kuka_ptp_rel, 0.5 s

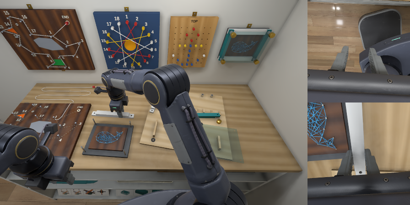R joints -31 57 -13 68 -8 64 -43, 556 2 106, 0 1 -100, 94 -35 0, 23. L joints -17 -13 3 129 -19 72 7, 254 200 221, 0 0 -100, -34 -94 0, 40. Torso joints 510. Base. Head -16 47. Camera 49 -22 703, 65 -19 -73, -28 -96 0

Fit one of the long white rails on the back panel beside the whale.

R: PTP_REL {A1 -1.35, A2 0.10, A3 0.14, A4 3.03, A5 -0.08, A6 -2.67, A7 1.79}
R: GRIP(12.5)
L: PTP_REL {A1 0.00, A2 0.05, A3 0.00, A4 -0.03, A5 0.00, A6 -0.01, A7 0.01}
